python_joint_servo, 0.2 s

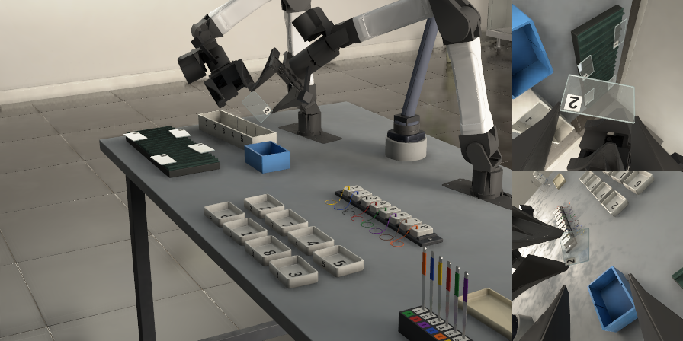R joints -25 3 119 80 29 95, 343 -242 179, 20 87 -45, 79 -41 -45, 58. L joints 66 12 99 15 98 -65, 326 -136 173, 46 -67 -58, 58 -27 77, 69. Camera 1437 1391 660, -55 -77 -33, -81 59 -3
right.servo_j([-0.428, 0.058, 2.071, 1.402, 0.506, 1.660])
right.gripper.move(0.058)
left.servo_j([1.149, 0.217, 1.733, 0.253, 1.715, -1.131])
left.gripper.move(0.069)

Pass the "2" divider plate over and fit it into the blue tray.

right.servo_j([-0.522, 0.017, 2.092, 1.383, 0.529, 1.666])
left.servo_j([1.125, 0.293, 1.600, 0.388, 1.638, -1.056])
left.gripper.move(0.068)
